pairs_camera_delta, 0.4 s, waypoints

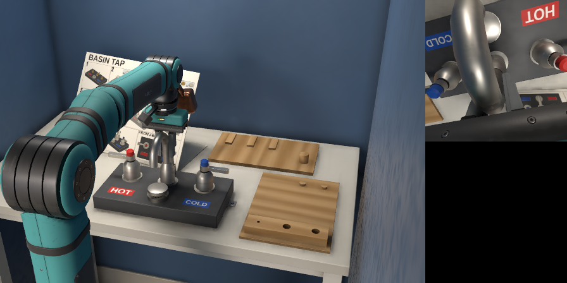R -122 27 1427, 0 88 48, -96 -13 25, 21. Camera 837, 0 -88 -47

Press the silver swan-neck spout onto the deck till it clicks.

position x=+0 y=+16 z=+8 rotation rx=-0.2 ry=+0.0 rz=+0.1 grip=-21
